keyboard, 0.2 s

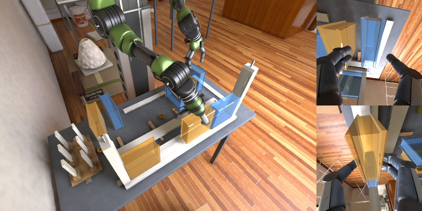R 150 535 413, 29 93 22, -54 -3 84, 44, tips 0 -30 145, 12 31 147, -12 31 147. L 201 533 812, 6 99 -13, 81 3 58, 82, tips 0 50 145, 12 -49 146, -12 -49 147. Base. Camera 706, -2 74 67, 100 3 0

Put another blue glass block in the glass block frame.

R> x15
